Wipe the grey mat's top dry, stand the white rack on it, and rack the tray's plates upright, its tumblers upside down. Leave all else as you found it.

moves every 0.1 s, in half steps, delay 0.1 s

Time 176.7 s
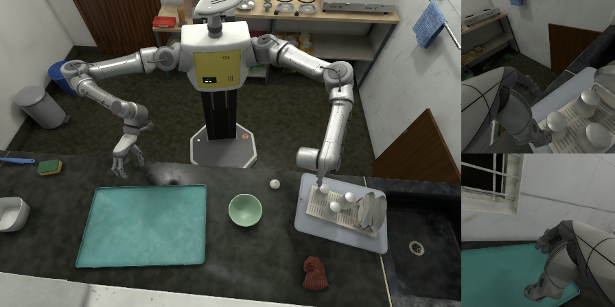C559 R398730370515587452437471428072t511507634i526594635m506595636r489543571e336687464 L599743366525592469445487417070t512492634i525407635m507406635r489457571e604667433

L471430538e499452517
L478444531e490450512
L484458523e487456507
L490478515e489476501
hold
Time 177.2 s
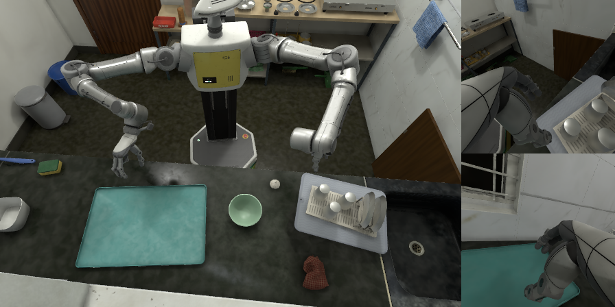C559 R398730370515587452437471428072t511507634i526594635m506595636r489543571e336687464 L592727374525592469445487417070t512492634i525407635m507406635r489457571e604655438

hold
hold
hold
hold
hold
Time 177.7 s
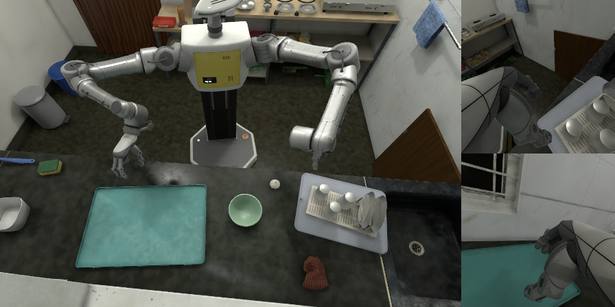C559 R398731370515587452437471428072t511507634i526594635m506595636r489543571e336687464 L592726374525592469446487417070t512492634i525407635m507406635r489457571e604654438

hold
hold
hold
hold
hold
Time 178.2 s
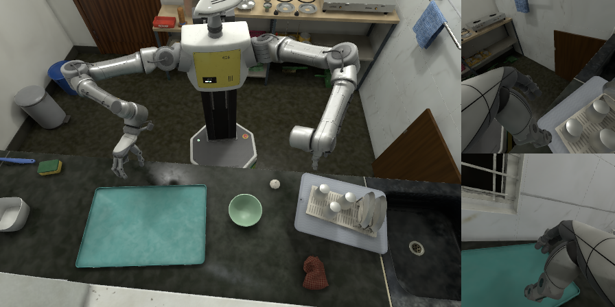C559 R398731370515587452437471428072t511507634i526594635m506595636r489543571e336687464 L592726375525592469446487417070t512492634i525407635m507406635r489457571e604654438

done
